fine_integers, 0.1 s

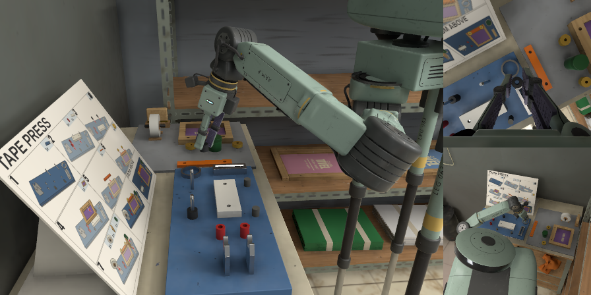R 638 -106 965, 25 -23 -94, -68 -73 0, 20. Base. Camera 864 661 1311, -31 -86 -42, -94 34 0
63809,-10610,96488,27706,-10910,4820,1954,0,0,0

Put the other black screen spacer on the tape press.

65634,-7952,97788,28668,-8772,5177,911,-6,14,0
